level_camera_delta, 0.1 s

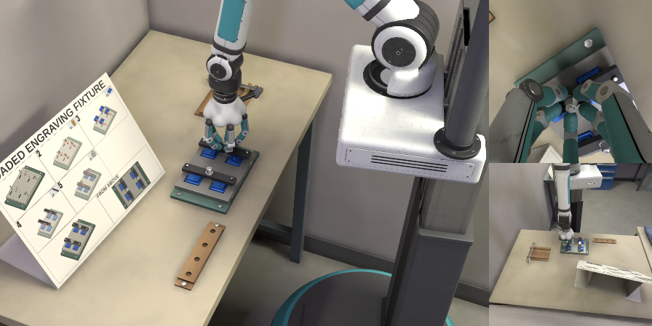R -38 1300 1407, -1 100 0, -32 0 -95, 22, tips 0 -20 146, 18 -6 146, 11 15 146, -11 16 146, -18 -6 147. Base. Camera 1364, 1 70 72, 100 -1 0

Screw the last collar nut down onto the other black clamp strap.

R500501500500447500501t500501500i500500500m500500500r500500500l500500500 B500500500
